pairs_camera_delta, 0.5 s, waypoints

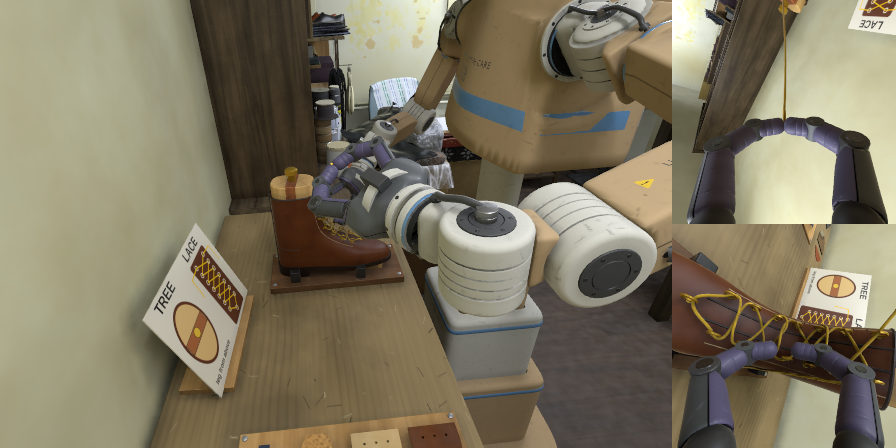R -11 -10 971, -48 83 -28, -53 -53 -66, 12, tips 0 -15 130, 0 14 130. L -5 -72 471, -49 -41 77, -71 70 -7, 0, tips 0 8 130, 0 -6 131. Base. Camera 642, -5 -86 -51

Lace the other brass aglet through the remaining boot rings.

R: position x=+0 y=+0 z=+0 grip=+1 thumb thumb_x=+0 thumb_y=+0 thumb_z=+0 index index_x=+0 index_y=+0 index_z=+0 | L: position x=-1 y=+0 z=-2 rotation rx=+0.1 ry=-0.1 rz=+0.1 thumb thumb_x=+0 thumb_y=-6 thumb_z=-4 index index_x=+0 index_y=+9 index_z=-6 | base forward=+0 left=+0 turn_left=+0.0
